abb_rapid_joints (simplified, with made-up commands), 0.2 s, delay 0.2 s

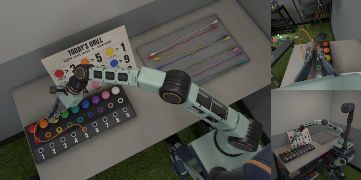R joints -38 55 10 56 49 49 94, 468 662 208, -15 78 -61, 98 19 1, 11. Torso joints 282. Base. Camera 91 437 1178, 31 -15 -94, -45 -89 -1
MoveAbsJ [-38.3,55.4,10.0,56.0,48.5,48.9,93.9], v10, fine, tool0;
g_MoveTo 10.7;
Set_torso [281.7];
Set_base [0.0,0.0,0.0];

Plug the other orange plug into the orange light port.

MoveAbsJ [-38.3,64.9,12.9,52.5,50.7,44.3,87.7], v200, fine, tool0;
g_MoveTo 5.7;
Set_base [0.0,0.1,0.0];
